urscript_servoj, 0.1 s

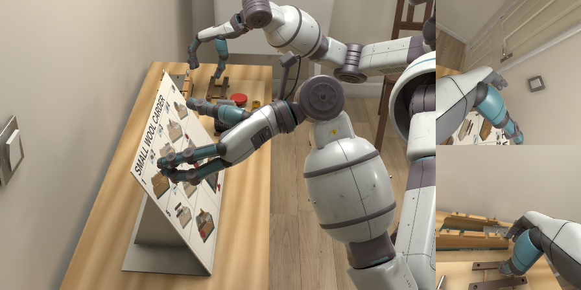R joints 91 25 -41 105 31 -91 51, 843 -37 92, 13 17 -98, 99 -1 13, 66, tips 22 14 153, 30 101 155, 6 101 155. L joints 13 57 71 140 38 -96 139, 470 671 353, 98 13 -15, 18 -92 36, 119, tips 21 13 152, 30 -130 154, 6 -130 154. Torso joints 291. Base. Camera -31 1420 923, 41 -73 -55, -87 -50 0
servoj([1.5900, 0.4316, -0.7231, 1.8408, 0.5417, -1.5923, 0.8843]) # right
rq_move(113) # right
set_thumb([0.022, 0.014, 0.153]) # right
set_index([0.030, 0.101, 0.155]) # right
set_middle([0.006, 0.101, 0.155]) # right
servoj([0.2348, 0.9989, 1.2415, 2.4425, 0.6622, -1.6748, 2.4293]) # left
rq_move(0) # left
set_thumb([0.021, 0.013, 0.152]) # left
set_index([0.030, -0.130, 0.154]) # left
set_middle([0.006, -0.130, 0.154]) # left
set_torso([0.291])
set_base([0.000, 0.000, 0.0000])

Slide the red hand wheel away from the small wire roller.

servoj([1.5636, 0.4306, -0.7278, 1.9328, 0.4715, -1.7111, 1.0568]) # right
servoj([0.2347, 0.9995, 1.2414, 2.4427, 0.6616, -1.6758, 2.4300]) # left
set_base([0.000, 0.000, 0.0002])
